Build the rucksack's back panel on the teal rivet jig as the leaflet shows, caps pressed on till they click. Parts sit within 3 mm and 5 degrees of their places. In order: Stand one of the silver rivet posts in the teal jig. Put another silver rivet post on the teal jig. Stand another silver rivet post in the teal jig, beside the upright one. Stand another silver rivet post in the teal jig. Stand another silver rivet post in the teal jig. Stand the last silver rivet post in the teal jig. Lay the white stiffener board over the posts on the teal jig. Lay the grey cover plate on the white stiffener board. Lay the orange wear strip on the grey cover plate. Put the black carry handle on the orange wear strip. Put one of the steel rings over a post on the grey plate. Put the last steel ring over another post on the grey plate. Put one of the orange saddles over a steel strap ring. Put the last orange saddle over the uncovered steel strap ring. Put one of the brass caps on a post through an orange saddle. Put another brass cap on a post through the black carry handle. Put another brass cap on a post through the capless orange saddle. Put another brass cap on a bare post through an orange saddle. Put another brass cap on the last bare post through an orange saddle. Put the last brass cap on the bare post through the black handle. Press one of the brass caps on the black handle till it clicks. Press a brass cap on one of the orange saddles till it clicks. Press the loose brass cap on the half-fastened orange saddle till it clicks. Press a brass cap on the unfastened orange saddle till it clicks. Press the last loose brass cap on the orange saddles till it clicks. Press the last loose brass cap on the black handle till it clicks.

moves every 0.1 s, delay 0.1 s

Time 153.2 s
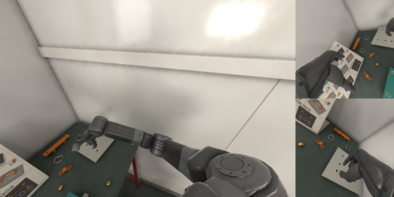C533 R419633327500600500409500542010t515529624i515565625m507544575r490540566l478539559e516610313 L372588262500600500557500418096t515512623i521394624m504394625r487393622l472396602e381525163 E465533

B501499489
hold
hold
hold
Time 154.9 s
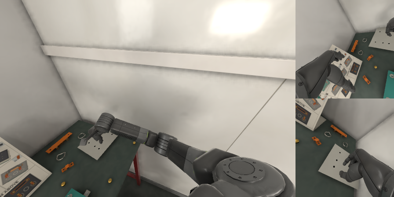C535 R435632338500600500416500555010t515529624i515565625m507544575r490540566l478539559e528609311 L378587280500600500545500411096t515512623i521394624m504394625r487393622l472396602e374524181 E473534

E639520
E655522
E665524
E669525
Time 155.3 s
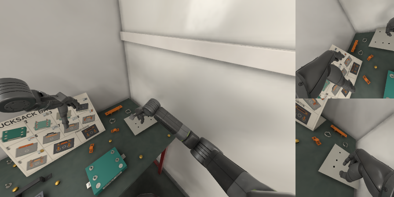C540 R510630355500600500461500592010t515529624i515565625m507544575r490540566l478539559e573607280 L431585338500600500488500401096t515512623i521394624m504394625r487393622l472396602e373522258 E507539

E664524
E651522
E633520
E609516
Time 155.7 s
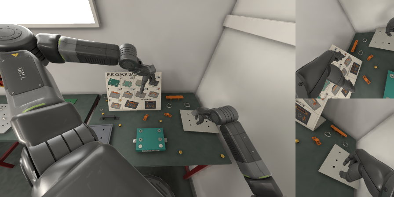C545 R592627318500600500529500596010t515529624i515565625m507544575r490540566l478540559e592604221 L520582356500600500427500431096t515512623i521394624m504394625r487393622l472396602e424519332 E547545

E581512
E549507
hold
hold
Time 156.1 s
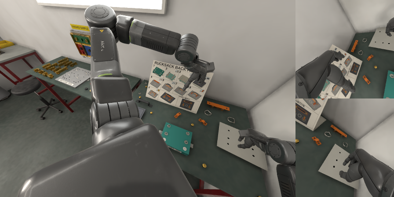C548 R618626283500600500559500581010t515529624i515565625m507544575r490540566l478540559e586603191 L563581342500600500408500460096t515512623i521394624m504394625r487393622l472396602e465518352 E566548

hold
hold
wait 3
Li499500500m500505500r500501500
Li497500500m500529496r500518501l500505503
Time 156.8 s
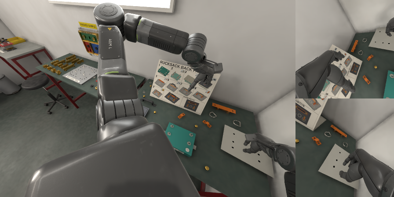C548 R619626281500600500561500580010t515529624i515565625m507544575r490540566l478539559e585603189 L565581341500600500408500461096t515512623i521394624m504395625r487393622l472396602e467518352 E567548

Li496500500m501553477r501547490l503533506
Li495500500m502552460r502562461l507560489
Lm502531456r502544450l507557460
Lm501510472r501517458l502529455
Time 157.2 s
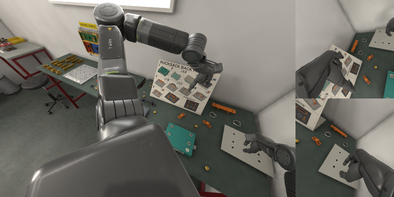C548 R619626281500600500561500580010t515529624i515565625m507544575r490540566l478540559e585603189 L565581341500600500408500461073t515512623i516395624m506454587r489458587l478456591e467518352 E567548

Lm500501489r501502480l500504471
Lm500500496l500499489
Ll501500496
Lr500500499l501500498
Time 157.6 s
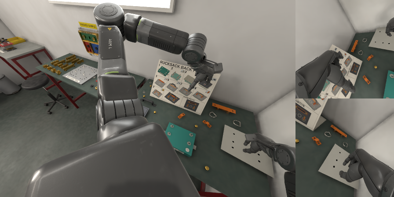C548 R619626281500600500561500580010t515529624i515565625m507544575r490540566l478540559e585603189 L565581341500600500408500461072t515512623i515395624m506456574r490460567l478461561e467518352 E567548

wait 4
L499498499i500502501
L493495504500499500500t500494502i500512502
L487492510500498500500t500489501i500517501
L478494517500497500500t500489501i500514500
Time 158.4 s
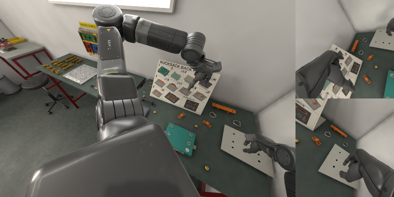C548 R619626281500600500561500580010t515529624i515565625m507544575r490540566l478540559e585603189 L562579343500600500408500460061t515507625i515407626m506456574r490460566l479461560e463521353 E567548

L472499522501496500500t500489500i500510500
L470503522501497500500t500489500i500511500
Re500500500 L475505519500497500500t500488500i500513500e491601504
L479506516500498501500t500489500i500512500
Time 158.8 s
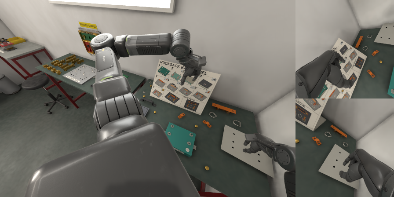C549 R619626281500600500561500580010t515529624i515565625m507544575r490540566l478539559e586603189 L553580352501600500410501456039t515492625i515421625m506456574r490460566l479461560e455551355 E567548

L479507517501497501500t500490500i500512500
L477507518501497501500t500490500i500507500
L469509524501495501500t500491500i500505500
L461512532501494501500t500490500i500504500
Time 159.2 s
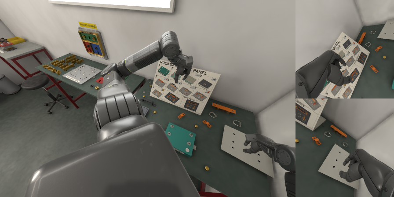C548 R619626280500600500561500580010t515529624i515565625m507544575r490540566l478540559e585603189 L543583360501600500412500452021t515480625i515432625m506456574r490460566l479461560e454576350 E567548

L455516536500494501500t500496499i500507499l500500499
L454518537500494501500t501481495i503522493m500500498r500500498l500500498
L455520536500494501500t500497500i499500500m500500501r500500499l500500499
L457521535501494501500t501488497i501508497m500500499r500500499
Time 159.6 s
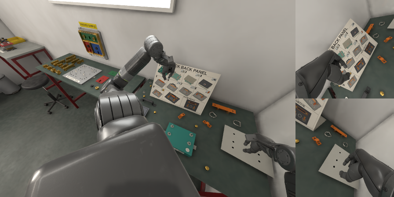C549 R619626281500600500561500580010t515529624i515565625m507544575r490540566l478540559e585603189 L526590375501600499416500445000t516466622i517447622m506456573r490460565l478461559e450591340 E567548

L458522534501494501500t499506502i498488503m500500501r500500501l500500501
L460524534501494501500
L461528533501494500500
L462531531501495500500
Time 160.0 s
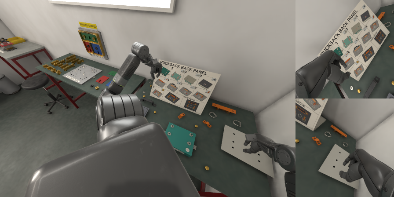C548 R619626281500600500561500580010t515529624i515565625m507544575r490540566l478540559e585603189 L511599387500600499420500439009t515470624i515437625m506456574r490460566l478461560e446597334 E567548

L464536529501495501500
L468539526501495501500
L474545522500496500500
L479549518500497500500
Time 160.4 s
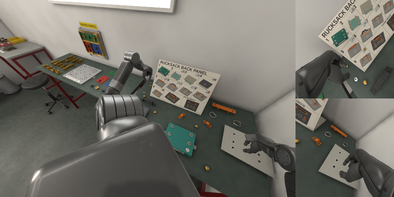C549 R619626281500600500561500580010t515529624i515565625m507544575r490540566l478540559e586603189 L496617400500600499425500434012t515472624i515435625m506456574r490460566l478461560e443603325 E567548

L485551512
L491549507501499501500
L495540503
L499528501501499500500
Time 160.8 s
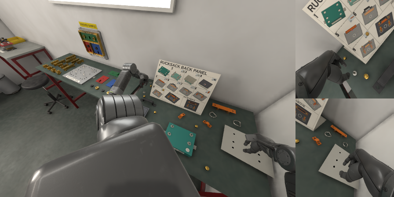C549 R619626280500600500561500580010t515529624i515565625m507544575r490540566l478539559e586603189 L491637404500600499426499433012t515472624i515435625m506456574r490460566l478461560e444608320 E567548

L500513500
hold
L500499499
hold
hold
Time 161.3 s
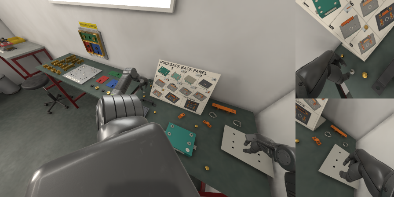C549 R619626280500600500561500580010t515529624i515565625m507544575r490540566l478539559e586603189 L491641404500600500427500432012t515472624i515435625m506456574r490460566l478461560e445609319 E567548

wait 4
L501497498
hold
hold
hold
L500506498
